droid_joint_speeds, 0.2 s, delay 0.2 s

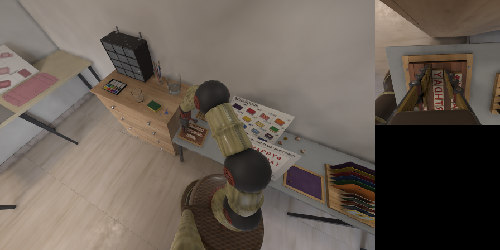R joints -28 28 39 82 -1 31 -43, 543 271 46, 0 -1 -100, 95 -32 0, 31. Torso joints 285. Base. Camera 45 204 959, 50 6 -86, 12 -99 0

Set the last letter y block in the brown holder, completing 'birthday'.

[0.09, -0.39, -0.06, 0.26, 0.02, 0.19, -0.10, 0.46, 0.000, 0.000, 0.000, 0.00]
